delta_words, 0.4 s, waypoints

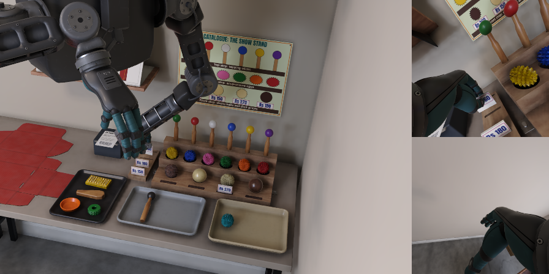R -132 503 791, 0 100 0, 68 0 -73, 96, tips 15 -12 123, 21 106 124, 4 106 125, -13 107 122. L -175 1086 1626, 7 95 32, -20 32 -93, 0, tips 16 -50 121, 22 -64 126, 5 -66 125, -10 -40 66. Base. Camera 1170, 4 53 85, 100 -7 0

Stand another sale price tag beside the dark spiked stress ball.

R right 0 L right 15 up 22 near 110 ccw 1 close 1t501495498i500505499m500501500r500500501 B500500500
